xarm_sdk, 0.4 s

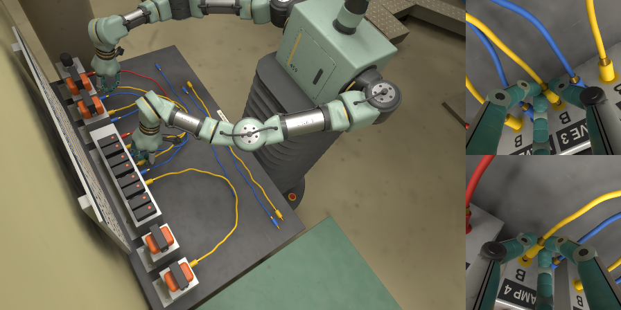R 627 -428 58, 21 3 -98, -11 99 1, 8, tips 0 -18 149, 7 6 148, -7 7 147. L 629 -91 58, 24 7 -97, 3 100 8, 9, tips 0 16 149, 8 -7 147, -7 -9 147. Base. Camera 732 379 962, -36 -33 -87, -83 53 15
right.set_servo_cartesian([626.8, -428.3, 58.4, 179.7, 12.2, -173.6])
right.set_gripper_position(50)
right.move_thumb(0.0, -17.6, 149.4)
right.move_index(7.3, 5.8, 147.9)
right.move_middle(-7.2, 6.5, 147.1)
left.set_servo_cartesian([629.3, -90.8, 57.6, 175.2, 14.0, 177.3])
left.set_gripper_position(55)
left.move_thumb(0.0, 15.9, 148.7)
left.move_index(8.4, -6.8, 146.9)
left.move_middle(-6.5, -8.9, 147.2)
base.move(0.0, 0.0, 0.0)

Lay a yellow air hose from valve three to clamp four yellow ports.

right.set_servo_cartesian([636.0, -428.0, 59.2, 179.9, 12.9, -173.5])
right.set_gripper_position(0)
right.move_thumb(0.0, -5.7, 144.2)
right.move_index(6.1, -1.0, 146.1)
right.move_middle(-4.5, -1.3, 144.3)
left.set_servo_cartesian([638.0, -90.4, 58.1, 175.0, 16.3, 177.3])
left.set_gripper_position(0)
left.move_thumb(0.0, 4.7, 143.8)
left.move_index(6.1, 1.2, 144.1)
left.move_middle(-6.9, -4.9, 146.6)
base.move(-0.1, 0.0, 0.0)
